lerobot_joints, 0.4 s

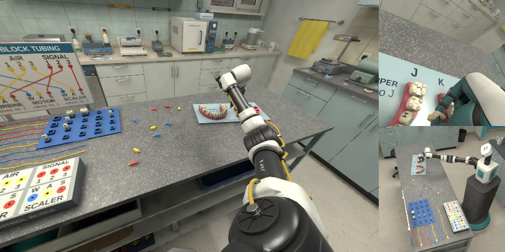R joints 40 64 64 27 -83 33, 408 -768 978, -8 -4 -100, 45 -89 0, 3, tips 15 33 124, 17 57 125, 7 45 63, -10 43 56, -22 42 50. Torso joints 276. Base. Head -46 35. Camera 98 -69 1385, 51 -58 -63, -71 -70 6
{"j1.pos": 39.8, "j2.pos": 64.3, "j3.pos": 64.2, "j4.pos": 26.9, "j5.pos": -83.1, "j6.pos": 33.1, "grip.pos": 3, "thumb_x.pos": 15.4, "thumb_y.pos": 32.7, "thumb_z.pos": 123.7, "index_x.pos": 17.1, "index_y.pos": 56.8, "index_z.pos": 125.5, "middle_x.pos": 6.5, "middle_y.pos": 45.1, "middle_z.pos": 62.7, "ring_x.pos": -10.0, "ring_y.pos": 43.4, "ring_z.pos": 55.6, "little_x.pos": -21.9, "little_y.pos": 42.0, "little_z.pos": 50.4, "t1.pos": 275.9, "forward.pos": 0.0, "left.pos": 0.0, "turn_left.pos": 0.0, "pan.pos": -45.8, "tilt.pos": 35.4}

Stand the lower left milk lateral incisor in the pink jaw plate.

{"j1.pos": 37.3, "j2.pos": 70.6, "j3.pos": 53.9, "j4.pos": 32.1, "j5.pos": -76.1, "j6.pos": 31.4, "grip.pos": 0, "thumb_x.pos": 19.4, "thumb_y.pos": 47.7, "thumb_z.pos": 118.7, "index_x.pos": 18.9, "index_y.pos": 42.7, "index_z.pos": 120.1, "middle_x.pos": 6.5, "middle_y.pos": 44.5, "middle_z.pos": 63.3, "ring_x.pos": -10.1, "ring_y.pos": 42.9, "ring_z.pos": 55.8, "little_x.pos": -21.4, "little_y.pos": 41.7, "little_z.pos": 50.7, "t1.pos": 275.9, "forward.pos": 0.0, "left.pos": 0.1, "turn_left.pos": 0.0, "pan.pos": -45.8, "tilt.pos": 35.4}
